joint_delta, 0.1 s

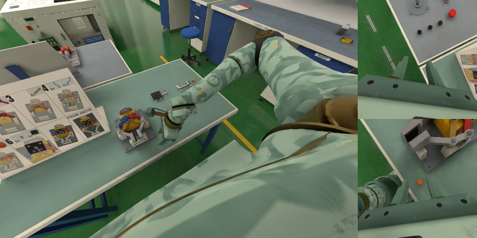R joints 91 44 -116 132 -143 55 18, 348 -85 60, 17 42 -89, 92 -39 -1, 44. L joints 106 119 -89 126 -143 103 26, 279 596 231, 29 36 -89, 79 -61 1, 44. Torso joints 354. Base. Camera 120 -37 528, 47 -29 -83, -52 -85 0

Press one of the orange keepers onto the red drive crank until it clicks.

R495502497503493502502500 L500500500501499500500500 B500500500
